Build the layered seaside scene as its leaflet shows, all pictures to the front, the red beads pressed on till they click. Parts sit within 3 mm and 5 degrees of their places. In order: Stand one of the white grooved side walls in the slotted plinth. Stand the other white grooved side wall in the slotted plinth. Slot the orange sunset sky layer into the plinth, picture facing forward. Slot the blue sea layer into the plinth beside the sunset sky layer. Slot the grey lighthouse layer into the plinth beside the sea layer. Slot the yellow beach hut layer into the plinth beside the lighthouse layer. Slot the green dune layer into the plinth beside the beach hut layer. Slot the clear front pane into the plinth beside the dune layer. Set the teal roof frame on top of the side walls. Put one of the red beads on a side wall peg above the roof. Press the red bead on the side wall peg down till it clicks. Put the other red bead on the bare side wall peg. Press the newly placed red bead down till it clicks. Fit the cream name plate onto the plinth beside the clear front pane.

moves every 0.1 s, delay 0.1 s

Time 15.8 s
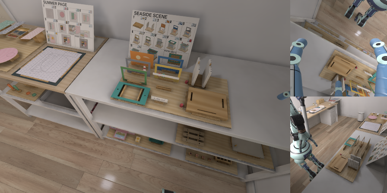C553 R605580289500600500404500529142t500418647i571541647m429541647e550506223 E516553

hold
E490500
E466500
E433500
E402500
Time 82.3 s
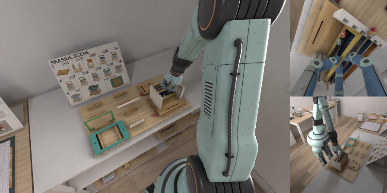C552 R536654382491598517451481585008t500497645i514510647m486509647e539524317 E470552

Ri499496500m501497499
Ri499494499m501496498
Rt500511493i499495499
R500501500t500503498i499497499m500497499
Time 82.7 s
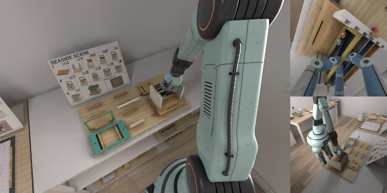C552 R536654382491598517451481585009t500497644i514511647m486511647e539524317 E470552

R500501499t500498501i501499499m499499500
R501500499t500496500i503500499m497500500
R500498499t500494500i505501499m495501500
R500491500t500479501i513505500m488504500
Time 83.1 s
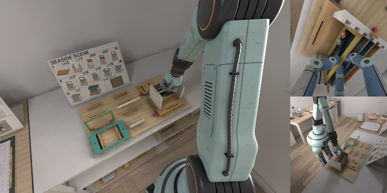C552 R536654381491598517451481585011t500496645i514512647m486511647e539524317 E470552

R500482500t500481502i515504500m486504500
R500474500t500486502i514504500m488504499
R498471500i504501500m497501500
R490476496i495497500m504498500
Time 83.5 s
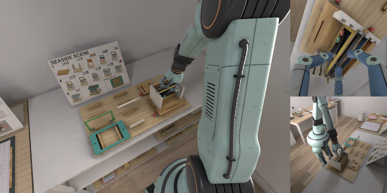C552 R536647381491598517451481585041t500476646i528516647m473515647e539521312 E470552

R478484490500500500500m506497500
R464493483i494497500
R452499478m503499500
R447502476
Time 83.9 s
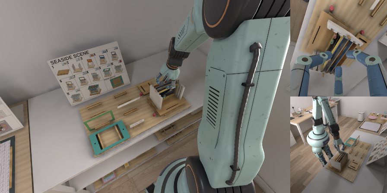C552 R527639377492598517451481585036t500475647i523513647m477513647e536517305 E470552

R446502475
R445502475
R445503474
R445502475
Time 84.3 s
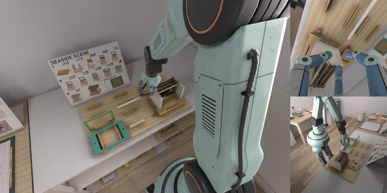C552 R503640367492598517451481585034t500475647i522512647m478513647e528515300 E470552

R445502475499500501500
R445502475
R445502474
R445503474499501501500
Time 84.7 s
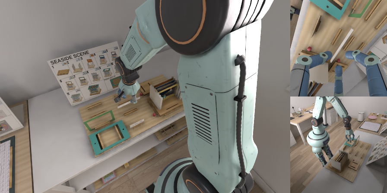C552 R479641356492598517451481585034t500475647i522512647m478513647e519516297 E470552

R445503475
R446503475
R448504476
R458512480
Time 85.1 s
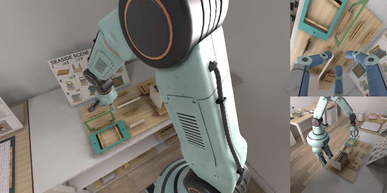C552 R455642345492598517452482586034t500475647i522512647m478513647e507520295 E470552

R470520486
R483523493
R494520498
R499511500
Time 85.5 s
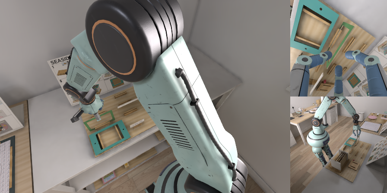C552 R442649339492598516452482586034t500475647i522512647m478513647e497526296 E470552

R501504500500500501500
hold
hold
R500508500t500495500i504503500m496503500
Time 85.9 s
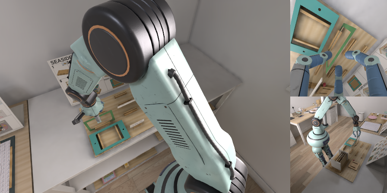C552 R441653338491598516452481586034t500475647i522512647m478513647e496527297 E470552

R500515500
R500516500m496502500
R500512500500500501500
R501507499
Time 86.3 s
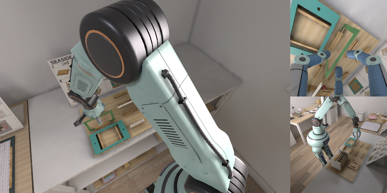C552 R441658338491598516452481586043t500470647i525515647m475515647e493529298 E470552

hold
R500500500
hold
Rt500510500i493496501m507496500
Rt500509501i495497501m506497501
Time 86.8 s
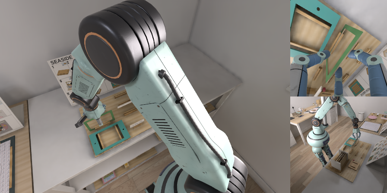C552 R441660338491598516452481586044t500470647i526515647m474515647e493530299 E470552

Rt500509501i494496501m506497501
Rt500511499i493495500m507496500
Rt500513498i492495499m507495499
Rt500514497m506496499
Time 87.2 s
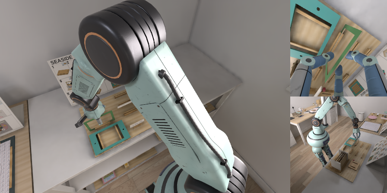C552 R441659338491598516452481586026t500481648i520511648m481511648e493530299 E470552

Rt500513496
Ri497499499m502499499
Rt500512494i496498499m503498499
Rt500515492i496495498m504496498
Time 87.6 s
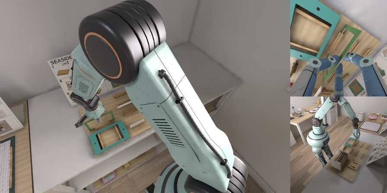C552 R441659338491598516452481586011t500494645i514510647m485510647e493530299 E470552

Ri496493497m505493497
Ri496490496m505490496
Ri496487495m506487495
R500498500i496486495m506485495
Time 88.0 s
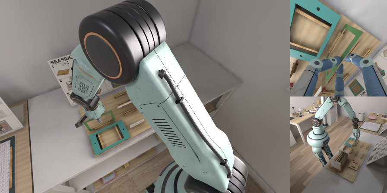C552 R441659338491598516452481586009t500497644i513511647m486511647e493530299 E470552

R500491500
R500481500
R500467500
R500454500
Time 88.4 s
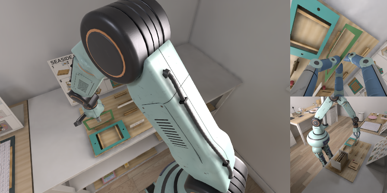C552 R441655338490598516452481586008t500496645i514509647m487509647e495528297 E470552

R500448500
R500447500
R503451501
R510456504500500499500
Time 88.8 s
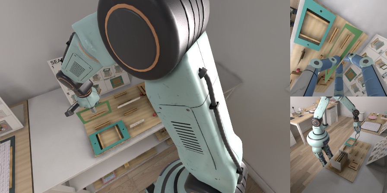C552 R441634338490598516452481586008t500496645i513509647m487509647e505519290 E470552

R523469510
R536483515500500499500
R545492519
R548496520500500499500
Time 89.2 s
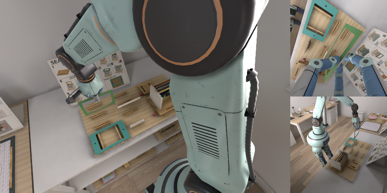C552 R450620342491598517452481586008t500496645i513509647m487509647e515513286 E470552

R550498521501500498500
R550498520
R549498520
R550498521500500498500
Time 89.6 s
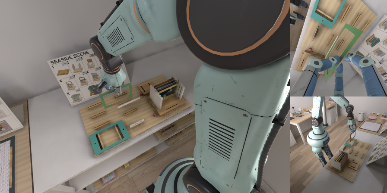C552 R469618350492598517452481585008t500496645i514509647m487509647e525510284 E470552

R550498521501500498500
R549499520
R550498520501501498500
R550498521
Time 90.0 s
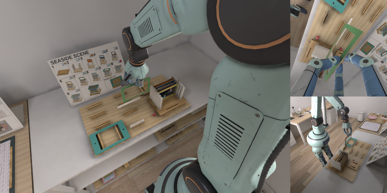C552 R494618359493598517451481585008t500496645i514509647m487509647e532509283 E470552

R550498521
R550498521501500498500
R549498520
R548499520
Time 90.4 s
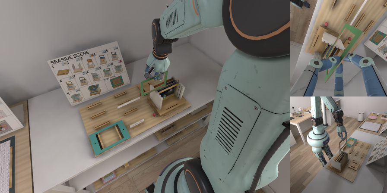C552 R513617367494598518452481586008t500496645i513509647m487509647e535509285 E470552

R543502518
R535507515501500498500
R522512509
R509515504
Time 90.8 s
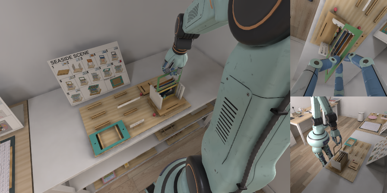C552 R533617375495598518451481585008t500496645i513509647m487509647e539510290 E470552

R503510501
hold
R500500500
hold
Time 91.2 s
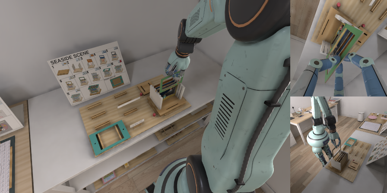C552 R538622377496598519451481585008t500496645i513509647m487509647e539511293 E470552

hold
R499504501500500499500
R499507502500500498500
R499508502500500498500
R499508500
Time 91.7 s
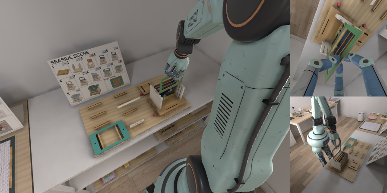C552 R537623377497598519451482585008t500496645i513509647m487509647e539512294 E470552

R499507499
R498505499
R499506499499500501500
R501508500
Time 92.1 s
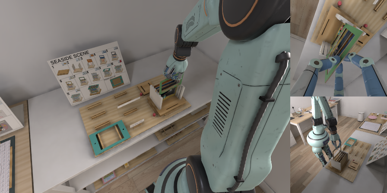C552 R537626377498598519451482585008t500496645i513509647m487509647e538512296 E470552

R501506501
R500502501500500501500
R500500500
hold
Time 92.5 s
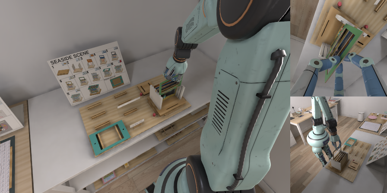C552 R537629377497598518451483585008t500496645i514509647m487509647e539513297 E470552

R500501500i500497499m500498498
R501507501499500501500i500496499m500497498
R502515502499500503500i499494499m500495497
R503523502499500503500i499490498m501490497
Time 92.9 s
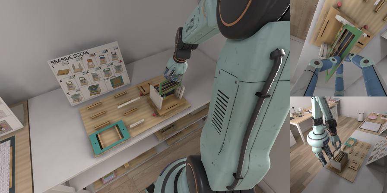C552 R537630377496598518451483585009t500498644i514511647m486511647e539513299 E470552

R503528502499500503500i498487497m502487497
R502532501i497486496m504486497
R500533500
R499530500
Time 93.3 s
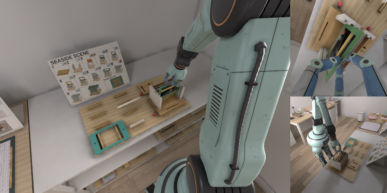C552 R538639378492598516452482586009t500497644i513510647m486511647e540518307 E470552

R500523500
R500518500
R500513500
R500508500
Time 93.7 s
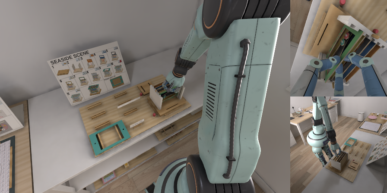C552 R538652378492598517452482586009t500496645i514509647m486509647e540522314 E470552

Ri500498499m501498499
Ri499497498m501497498
Ri499496499m501495498
Rt500511494m502491497
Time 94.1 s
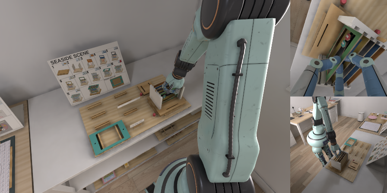C552 R538654378492598517452482586009t500498644i514511647m486511647e540523315 E470552

Rt500510494m502487496
Ri499494498m504486496
Rt500506497i500497499m503494498
R500500500t500501500i501500500m501500500
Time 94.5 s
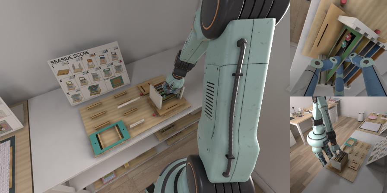C552 R538654378492598517452482586009t500498644i513511647m486511647e540523315 E470552

R500500499t500498500i502501500m498502500
R500500499t500496500i504502500m496502500
R500496500t500486500i509504500m491504500
R500488500t500480501i514505499m485505499
R500480500i514503499m485504499
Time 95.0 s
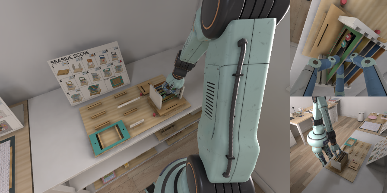C552 R538654377492598517452482586013t500495645i514513647m486513647e540522315 E470552

R500473501t500491501i511502499m488503499
R495472500t500497501i502499500m499499500
R487478496t500499501i495497501m507496501
R474488492i493497501
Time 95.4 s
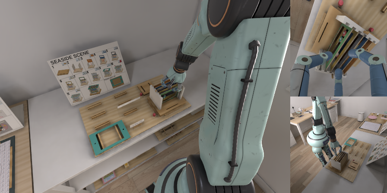C552 R538644378492598517452481586045t500476646i529516646m470517646e540518308 E470552

R460497488i494497500
R450501485500500501500
R446503483
R445504483
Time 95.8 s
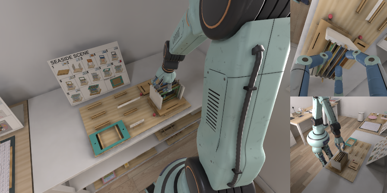C552 R524640374492598517452482586035t500475647i523513647m477513647e534516303 E470552

R444504482499500501500
R444504482
R445504483
R452509485
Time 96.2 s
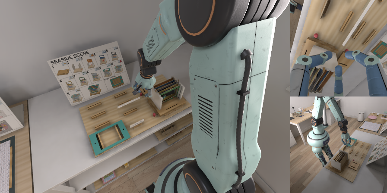C552 R497642365492598516452482586034t500475647i522512647m478513647e525516301 E470552

R463517488
R476523493
R489522497
R497516499
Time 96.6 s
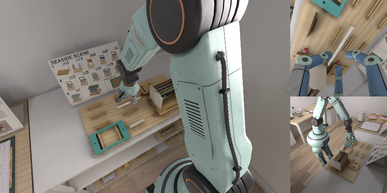C552 R481648360492598516452482586034t500475647i522512646m478513647e516520303 E470552

R500508499500500501500
hold
R501500500
hold
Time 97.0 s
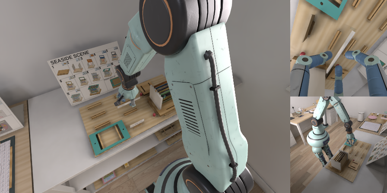C552 R480653360491598516452482586034t500475647i522512646m478513647e514522306 E470552

R500503500t500494500i504503500m496502500
R500510500
R500515500
R500515500i502501500
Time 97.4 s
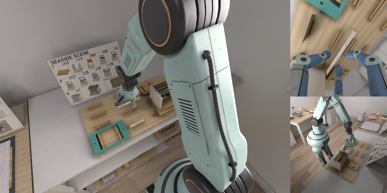C552 R480655360491598516452482586040t500471647i524514646m476514647e514523307 E470552

R500511500
hold
hold
hold
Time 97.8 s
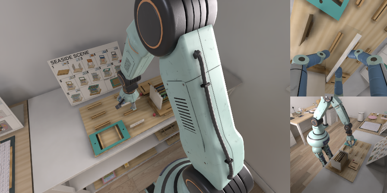C552 R480659360491598516452482586044t500470647i526515647m474515647e512525309 E470552

Rt500507502i494497501m506497501
Rt500508502
Rt500510501m507496501
Rt500513498i493496500m508495499
